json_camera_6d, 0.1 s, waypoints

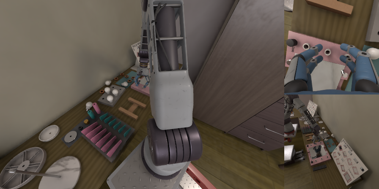R -3 -83 775, -8 82 57, -96 -21 16, 45, tips 18 -31 147, 18 31 147, -18 31 146, -18 -34 147. Base. Camera 571, 0 -70 -72
{"arm": {"position": [-0.003, -0.083, 0.775], "rotation": [-0.249, 0.539, -0.804, -0.965, -0.210, 0.158], "gripper": 0.045, "thumb": [0.018, -0.031, 0.147], "index": [0.018, 0.031, 0.147], "middle": [-0.018, 0.031, 0.146], "ring": [-0.018, -0.034, 0.147]}, "base": [0.000, 0.000, 0.000]}

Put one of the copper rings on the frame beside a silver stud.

{"arm": {"position": [-0.053, -0.111, 0.810], "rotation": [-0.354, 0.445, -0.822, -0.925, -0.299, 0.236], "gripper": 0.045, "thumb": [0.018, -0.031, 0.147], "index": [0.018, 0.031, 0.147], "middle": [-0.018, 0.031, 0.146], "ring": [-0.018, -0.031, 0.147]}, "base": [0.000, 0.000, -0.001]}
